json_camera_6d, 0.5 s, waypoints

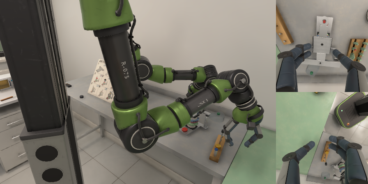R 365 179 652, -2 91 41, -96 -13 24, 37, tips 0 -27 145, 12 26 147, -12 26 147. L 321 100 1032, 5 92 39, -63 -28 73, 56, tips 0 37 146, 12 -36 146, -12 -36 147. Base. Camera 639, 0 -91 -41
{"right": {"position": [0.365, 0.179, 0.652], "rotation": [-0.275, 0.388, -0.880, -0.961, -0.127, 0.245], "gripper": 0.037, "thumb": [0.000, -0.027, 0.145], "index": [0.012, 0.026, 0.147], "middle": [-0.012, 0.026, 0.147]}, "left": {"position": [0.321, 0.100, 1.032], "rotation": [-0.778, 0.278, -0.563, -0.626, -0.276, 0.729], "gripper": 0.056, "thumb": [0.000, 0.037, 0.146], "index": [0.012, -0.036, 0.146], "middle": [-0.012, -0.036, 0.147]}, "base": [0.000, 0.000, 0.000]}

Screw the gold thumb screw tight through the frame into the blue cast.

{"right": {"position": [0.393, 0.161, 0.806], "rotation": [-0.298, 0.392, -0.870, -0.951, -0.200, 0.236], "gripper": 0.037, "thumb": [0.000, -0.028, 0.145], "index": [0.012, 0.026, 0.147], "middle": [-0.012, 0.026, 0.147]}, "left": {"position": [0.225, 0.066, 1.021], "rotation": [-0.984, 0.086, -0.158, -0.179, -0.394, 0.901], "gripper": 0.056, "thumb": [0.000, 0.037, 0.146], "index": [0.012, -0.037, 0.146], "middle": [-0.012, -0.037, 0.147]}, "base": [0.000, 0.000, 0.000]}
